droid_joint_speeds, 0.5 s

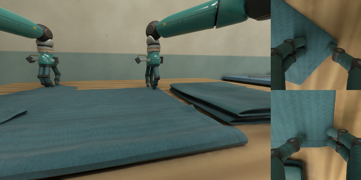R joints 119 43 -78 68 -86 89 -138, 623 -83 22, 0 -1 -100, 98 18 0, 39, tips 0 -28 145, 12 28 146, -12 28 147. L joints 111 67 -78 48 -84 89 16, 658 430 24, 0 2 -100, 98 18 0, 39, tips 0 29 145, 12 -27 147, -12 -27 147. Torso joints 325. Base. Head 0 15. Camera 181 0 115, 97 0 -26, 0 -100 0

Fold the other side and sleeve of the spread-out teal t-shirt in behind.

[-0.02, -0.01, -0.01, -0.01, -0.01, -0.02, -0.01, 0.69, 0.000, 0.000, 0.000, 0.000, 0.000, 0.000, 0.000, 0.000, 0.000, -0.03, -0.02, 0.00, -0.02, 0.00, -0.03, -0.01, 0.68, 0.000, 0.000, 0.000, 0.000, 0.000, 0.000, 0.000, 0.000, 0.000, 0.000, 0.000, 0.000, 0.000, 0.00, 0.00]
